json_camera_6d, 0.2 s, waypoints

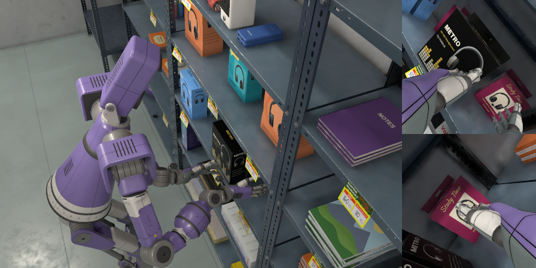R 197 177 1721, 32 -52 79, 91 39 -12, 33, tips 68 88 87, 32 131 109, 6 141 114, -21 132 109. L 57 187 1708, 90 41 -15, -36 50 -79, 33, tips 69 -88 86, 32 -131 108, 6 -140 114, -21 -132 110. Base. Camera 1467, 0 -71 -71
{"right": {"position": [0.197, 0.177, 1.721], "rotation": [0.248, -0.762, -0.598, 0.913, 0.391, -0.119], "gripper": 0.033, "thumb": [0.068, 0.088, 0.087], "index": [0.032, 0.131, 0.109], "middle": [0.006, 0.141, 0.114], "ring": [-0.021, 0.132, 0.109]}, "left": {"position": [0.057, 0.187, 1.708], "rotation": [0.242, -0.763, -0.600, -0.359, 0.504, -0.786], "gripper": 0.033, "thumb": [0.069, -0.088, 0.086], "index": [0.032, -0.131, 0.108], "middle": [0.006, -0.140, 0.114], "ring": [-0.021, -0.132, 0.110]}, "base": [0.000, 0.000, 0.000]}

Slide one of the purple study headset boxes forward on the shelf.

{"right": {"position": [0.220, 0.187, 1.711], "rotation": [0.250, -0.763, -0.597, 0.912, 0.392, -0.119], "gripper": 0.033, "thumb": [0.069, 0.087, 0.087], "index": [0.032, 0.130, 0.109], "middle": [0.006, 0.141, 0.114], "ring": [-0.021, 0.132, 0.109]}, "left": {"position": [0.087, 0.208, 1.687], "rotation": [0.243, -0.763, -0.599, -0.359, 0.503, -0.786], "gripper": 0.033, "thumb": [0.069, -0.088, 0.086], "index": [0.032, -0.131, 0.108], "middle": [0.006, -0.140, 0.115], "ring": [-0.021, -0.132, 0.110]}, "base": [0.000, 0.000, 0.000]}
